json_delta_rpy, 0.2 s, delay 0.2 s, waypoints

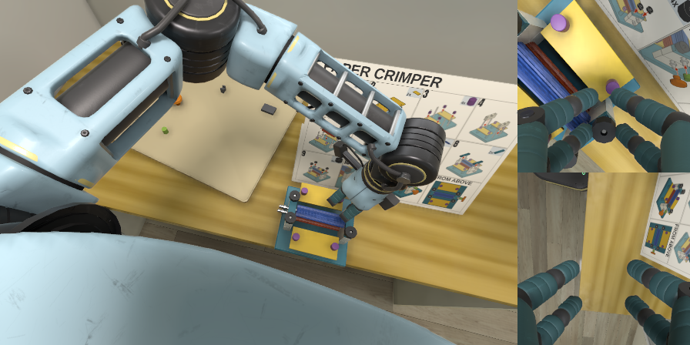R 323 -343 305, 0 0 -100, 97 24 0, 40, tips 19 -28 131, 19 28 131, -19 28 131, -19 -28 132. L 348 -97 99, 5 7 -100, 83 -56 0, 10, tips 19 13 130, 19 -12 129, -19 -17 131, -19 18 131. Base. Head 19 63. Camera 112 18 598, 43 15 -89, 33 -94 0

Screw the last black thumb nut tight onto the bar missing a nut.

{"right": {"position": {"x": 0.1, "y": 0.0, "z": 0.1}, "grip": 0.35, "index": {"index_x": 0.0, "index_y": 0.1, "index_z": -0.1}, "middle": {"middle_x": 0.0, "middle_y": 0.1, "middle_z": -0.1}, "ring": {"ring_x": 0.0, "ring_y": -0.1, "ring_z": -0.1}}, "left": {"position": {"x": 9.1, "y": -13.8, "z": 0.0}, "rotation": {"roll": 0.0, "pitch": 0.2, "yaw": -54.3}, "grip": 0.06, "thumb": {"thumb_x": 0.0, "thumb_y": 1.9, "thumb_z": 1.2}, "index": {"index_x": 0.0, "index_y": -3.5, "index_z": 1.9}, "middle": {"middle_x": 0.0, "middle_y": 1.4, "middle_z": 0.8}, "ring": {"ring_x": 0.0, "ring_y": -2.9, "ring_z": 0.8}}, "base": {"forward": 0.5, "left": 0.2, "turn_left": 0.0}}
